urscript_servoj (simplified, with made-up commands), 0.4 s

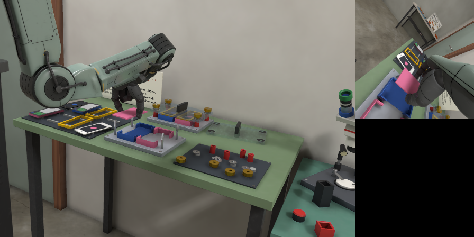R joints 29 4 105 42 -105 -102, 495 -74 93, 26 -2 -96, 15 99 2, 35, tips 19 19 149, 20 91 150, 8 54 75, -14 52 67. Torso joints 736. Camera -491 -542 431, 91 27 -31, 31 -95 8
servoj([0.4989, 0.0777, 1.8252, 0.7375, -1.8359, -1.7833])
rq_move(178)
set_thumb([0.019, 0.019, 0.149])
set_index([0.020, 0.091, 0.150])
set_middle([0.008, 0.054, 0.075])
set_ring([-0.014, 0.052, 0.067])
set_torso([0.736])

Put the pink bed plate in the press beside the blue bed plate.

servoj([0.6302, 0.1504, 1.7386, 0.7391, -1.9093, -1.8909])
rq_move(212)
set_thumb([0.020, 0.027, 0.148])
set_index([0.020, 0.083, 0.149])
